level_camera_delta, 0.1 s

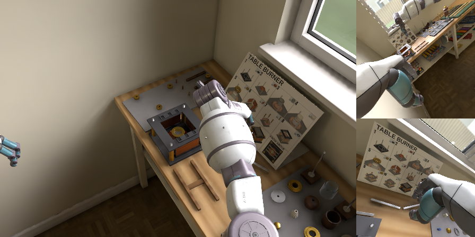R 202 914 758, -1 100 1, 96 0 27, 36, tips 21 30 153, 33 86 154, 9 87 155. L -568 844 559, 1 100 1, -95 1 -32, 58, tips 21 -19 153, 30 -97 154, 6 -97 155. Base. Camera 1100, 0 75 66, 100 0 0

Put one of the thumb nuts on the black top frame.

R502503502499500500501t500499500i500500500m500500500 L502501502500500500499t500500500i501500500m500500499 B518486518
